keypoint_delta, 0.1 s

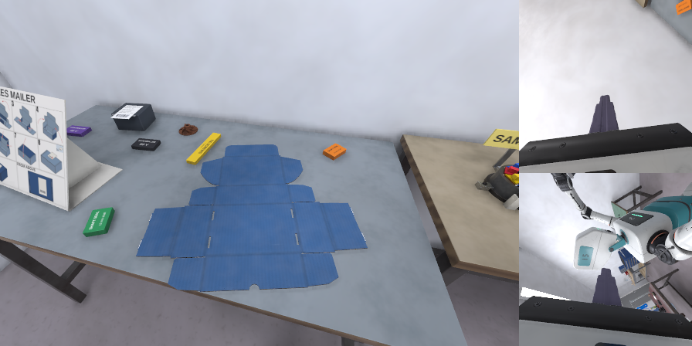R 323 -105 43, -90 7 -43, 32 79 -53, 0. L -2 -75 471, 64 4 77, -34 91 24, 0. Base. Head 0 42. Camera 1291, 0 67 74, 100 0 0

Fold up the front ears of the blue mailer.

R472509542490512532488510530 L496512486521499481526505472 B500500500
